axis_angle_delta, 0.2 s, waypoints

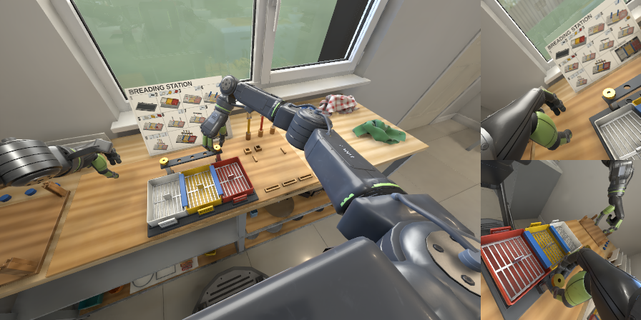R 558 -100 931, 0 1 -100, -42 91 1, 22, tips 14 28 124, 23 64 125, 6 65 125, -10 43 56, -22 42 51. L 519 227 985, 14 -6 -99, -99 -3 -14, 36, tips 15 -21 124, 23 -72 125, 6 -73 125, -10 -40 66, -21 -39 60. Base. Camera 96 -26 1369, 62 -23 -75, -35 -94 0

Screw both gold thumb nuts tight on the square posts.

right position: 0.0 0.0 -0.3; rotation: -0.74 0.64 0.22 0.2; gripper: 0.7; thumb: 0.1 1.6 -0.4; index: 0.0 -0.8 -0.2; middle: 0.0 -0.8 -0.3; ring: 0.0 0.0 0.0; little: 0.1 -0.1 0.1
left position: 0.8 -2.5 0.0; rotation: -0.01 0.14 0.99 12.4; gripper: 3.7; thumb: 0.0 0.1 0.0; index: 0.0 0.0 0.0; middle: 0.0 -0.1 0.0; ring: 0.0 0.0 0.0; little: 0.0 0.0 0.0
base: 0.0 0.0 0.0
